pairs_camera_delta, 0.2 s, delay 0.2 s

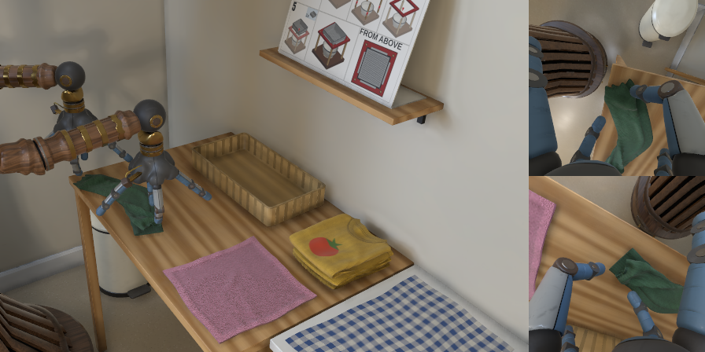R -298 90 1610, -4 85 52, -31 -51 81, 65, tips 0 -42 179, 146 0 158, 0 43 178, -146 0 157. L -560 -40 1800, -5 86 51, -8 -52 85, 71, tips 0 46 179, 146 0 158, 0 -45 179, -144 0 159. Base. Camera 998, 5 -85 -52

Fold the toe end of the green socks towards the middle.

R: position x=+12 y=+5 z=-27 rotation rx=-0.1 ry=-0.1 rz=+0.1 grip=+1 thumb thumb_x=+0 thumb_y=-1 thumb_z=+0 index index_x=+0 index_y=+0 index_z=+0 middle middle_x=+0 middle_y=+0 middle_z=+0 ring ring_x=+1 ring_y=+0 ring_z=+1 | L: position x=+3 y=+0 z=+3 rotation rx=+1.2 ry=-14.7 rz=-8.8 grip=-1 thumb thumb_x=+0 thumb_y=+0 thumb_z=+0 index index_x=+1 index_y=+0 index_z=-1 middle middle_x=+0 middle_y=-1 middle_z=+0 ring ring_x=-2 ring_y=+0 ring_z=-1
